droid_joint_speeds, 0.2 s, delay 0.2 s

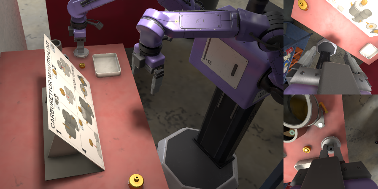R joints 134 3 -42 90 50 -65 -10, 477 -505 35, 0 0 -100, -43 -90 0, 21. L joints 153 -11 35 69 24 -100 67, 491 -25 247, 0 0 -100, 0 -100 0, 94. Torso joints 673. Base. Camera 984 522 947, -46 -52 -72, -81 58 10

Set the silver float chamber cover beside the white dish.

[0.00, 0.00, 0.00, -0.01, 0.00, -0.01, 0.01, 0.64, 0.00, 0.00, 0.00, 0.00, 0.00, 0.00, 0.00, 0.00, 0.000, 0.000, 0.000, 0.00]
